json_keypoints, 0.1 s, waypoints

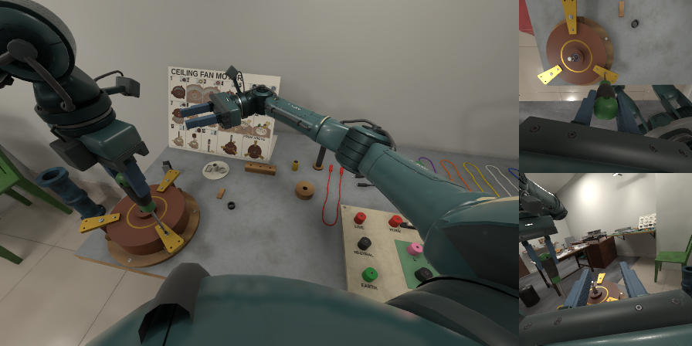R 578 5 253, -14 99 0, 99 14 1, 48. L 382 111 253, 0 0 -100, -69 -72 0, 32. Base. Head -18 46. Camera 106 -25 506, 66 -22 -72, -32 -95 0
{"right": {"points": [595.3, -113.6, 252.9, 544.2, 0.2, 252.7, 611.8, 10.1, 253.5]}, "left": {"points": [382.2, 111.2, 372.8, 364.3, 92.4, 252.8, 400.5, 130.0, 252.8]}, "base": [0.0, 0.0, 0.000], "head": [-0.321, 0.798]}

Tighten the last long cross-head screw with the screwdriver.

{"right": {"points": [595.3, -113.1, 252.7, 544.3, 0.8, 252.6, 612.0, 10.6, 253.4]}, "left": {"points": [382.6, 111.4, 371.0, 375.7, 103.5, 251.0, 390.0, 117.9, 250.9]}, "base": [0.2, 0.4, 0.000], "head": [-0.315, 0.788]}
